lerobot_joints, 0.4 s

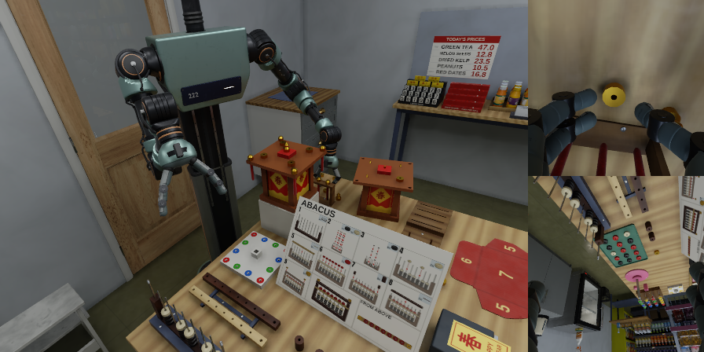R joints 19 0 126 0 -111 -90, 541 -238 398, 56 0 -83, 0 100 0, 126, tips 0 -75 146, 12 74 147, -12 74 147. L joints -30 43 99 46 -63 -146, 277 418 47, 6 -11 -99, 87 50 0, 34, tips 0 26 145, 12 -25 146, -12 -25 146. Torso joints 935. Base. Camera 1142 -350 795, -76 39 -52, 50 86 -8
{"right_j1.pos": 18.9, "right_j2.pos": 0.4, "right_j3.pos": 126.3, "right_j4.pos": 0.3, "right_j5.pos": -110.7, "right_j6.pos": -89.7, "right_grip.pos": 100, "right_thumb_x.pos": 0.0, "right_thumb_y.pos": -74.9, "right_thumb_z.pos": 145.6, "right_index_x.pos": 11.5, "right_index_y.pos": 73.7, "right_index_z.pos": 146.7, "right_middle_x.pos": -11.5, "right_middle_y.pos": 73.7, "right_middle_z.pos": 146.7, "left_j1.pos": -29.8, "left_j2.pos": 42.8, "left_j3.pos": 99.0, "left_j4.pos": 46.1, "left_j5.pos": -62.6, "left_j6.pos": -146.2, "left_grip.pos": 27, "left_thumb_x.pos": 0.0, "left_thumb_y.pos": 25.7, "left_thumb_z.pos": 145.0, "left_index_x.pos": 11.5, "left_index_y.pos": -25.2, "left_index_z.pos": 146.5, "left_middle_x.pos": -11.5, "left_middle_y.pos": -25.3, "left_middle_z.pos": 146.0, "t1.pos": 934.6, "forward.pos": 0.0, "left.pos": 0.0, "turn_left.pos": 0.0}

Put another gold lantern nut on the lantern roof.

{"right_j1.pos": 18.9, "right_j2.pos": 0.4, "right_j3.pos": 126.3, "right_j4.pos": 0.3, "right_j5.pos": -110.7, "right_j6.pos": -89.7, "right_grip.pos": 100, "right_thumb_x.pos": 0.0, "right_thumb_y.pos": -74.9, "right_thumb_z.pos": 145.6, "right_index_x.pos": 11.5, "right_index_y.pos": 73.6, "right_index_z.pos": 146.8, "right_middle_x.pos": -11.5, "right_middle_y.pos": 73.6, "right_middle_z.pos": 146.8, "left_j1.pos": -27.3, "left_j2.pos": 38.7, "left_j3.pos": 94.3, "left_j4.pos": 44.0, "left_j5.pos": -62.2, "left_j6.pos": -150.0, "left_grip.pos": 21, "left_thumb_x.pos": 0.0, "left_thumb_y.pos": 21.7, "left_thumb_z.pos": 145.0, "left_index_x.pos": 11.5, "left_index_y.pos": -20.2, "left_index_z.pos": 146.5, "left_middle_x.pos": -11.5, "left_middle_y.pos": -21.3, "left_middle_z.pos": 146.0, "t1.pos": 934.6, "forward.pos": 0.0, "left.pos": 0.0, "turn_left.pos": 0.0}
